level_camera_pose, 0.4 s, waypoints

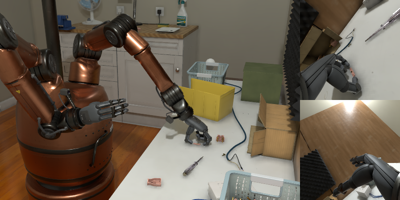R -93 328 856, 89 -16 44, 37 -31 -87, 81, tips 13 -10 103, 18 89 104, 3 90 105, -11 90 102. L 180 584 1069, 1 100 -1, -95 1 30, 24, tips 14 -14 91, 13 -65 92, 5 -37 63, -8 -34 56. Camera 585, 0 35 94, 100 0 0
R477582464589484544537469413081t500500500i500500500m500500500r500500500 L545646517501600499405501530024t500500500i500500500m500500500r500500500

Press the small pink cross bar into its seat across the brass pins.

L545646517501600499405501530016t500495500i500505500r500501500
